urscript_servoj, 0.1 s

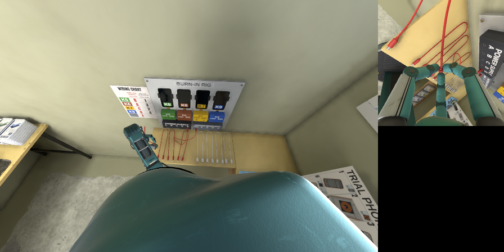R joints -7 18 92 9 -102 102, 494 -7 114, 6 -50 -86, -10 -86 49, 10, tips 0 -13 151, 11 6 151, -12 7 151. Torso joints 774. Base. Head -30 57. Camera 91 -34 855, 47 -27 -84, -49 -87 0
servoj([-0.1208, 0.3109, 1.6020, 0.1608, -1.7773, 1.7828])
rq_move(238)
set_thumb([0.000, -0.013, 0.151])
set_index([0.011, 0.006, 0.151])
set_middle([-0.012, 0.007, 0.151])
set_torso([0.774])
set_base([0.000, 0.000, 0.0000])
set_head([-0.5160, 1.0005])

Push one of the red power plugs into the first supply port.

servoj([-0.1537, 0.3124, 1.5632, 0.0285, -1.8520, 1.4866])
rq_move(255)
set_thumb([0.000, -0.003, 0.147])
set_index([0.000, -0.002, 0.145])
set_middle([-0.005, 0.002, 0.147])
set_base([0.000, 0.000, 0.0002])
